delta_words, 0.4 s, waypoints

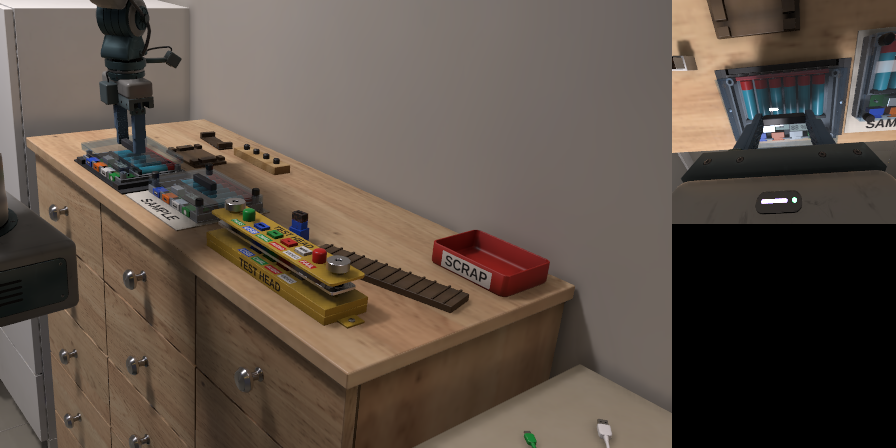R -348 378 1318, 3 100 4, 63 2 -78, 59. Base. Camera 1336, 3 36 93, 100 -7 0

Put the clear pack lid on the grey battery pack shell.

R right 3 down 4 away 4 tipaway 0 close 10 B500500500
